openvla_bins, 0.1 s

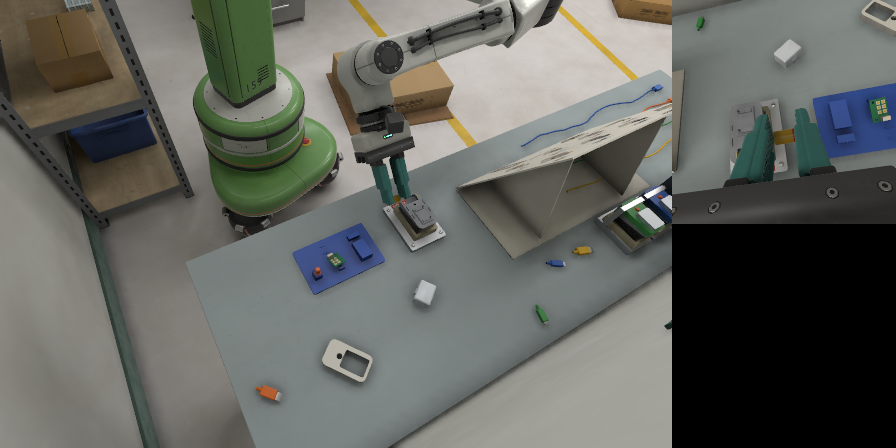R 109 -55 732, 28 92 29, -89 36 -29, 24. Camera 1499, 7 -52 -85

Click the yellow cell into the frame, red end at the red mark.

138 124 135 128 128 128 0
